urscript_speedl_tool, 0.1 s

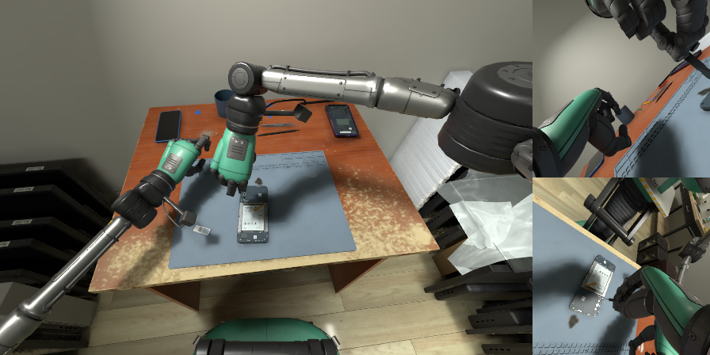R -60 407 291, -16 97 20, -17 18 -97, 0, tips 15 36 125, 21 47 122, 4 52 123, -9 33 67, -19 34 62. L -161 435 407, 24 63 74, -37 76 -53, 11, tips 17 -29 106, 18 -65 108, 7 -44 74, -10 -40 66, -21 -39 60. Base. Head 0 44. Camera 1258, 0 80 60, 100 0 0

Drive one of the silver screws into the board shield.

speedl(in_tool([0.005, -0.002, 0.003, 0.11, 0.10, 0.29]), a=5) # right
rq_move(255) # right
set_thumb([0.000, 0.000, 0.000]) # right
set_index([0.000, 0.000, 0.000]) # right
set_middle([0.000, 0.000, 0.000]) # right
set_ring([0.000, 0.000, 0.000]) # right
set_little([0.000, 0.000, 0.000]) # right
speedl(in_tool([0.000, 0.000, 0.000, 0.00, 0.00, 0.00]), a=5) # left
rq_move(225) # left
set_thumb([0.000, 0.000, 0.000]) # left
set_index([0.000, 0.000, 0.000]) # left
set_middle([0.000, 0.000, 0.000]) # left
set_ring([0.000, 0.000, 0.000]) # left
set_little([0.000, 0.000, 0.000]) # left
set_base([0.000, 0.000, 0.00])
set_head([0.00, 0.00])
